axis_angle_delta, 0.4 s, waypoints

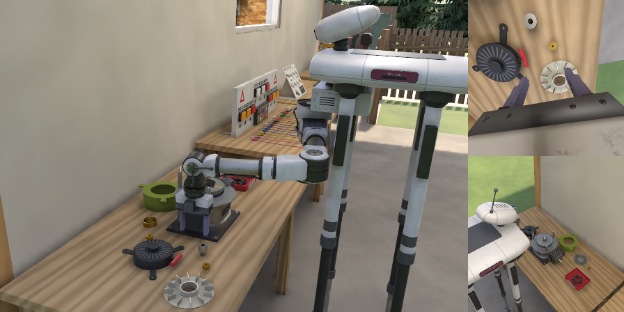R 511 470 166, 0 0 -100, -100 0 0, 72. Base. Camera -17 1576 850, 32 -89 -33, -94 -35 3

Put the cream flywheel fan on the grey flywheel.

position: -3.2 10.3 -11.5; rotation: 0.72 -0.69 -0.04 0.6
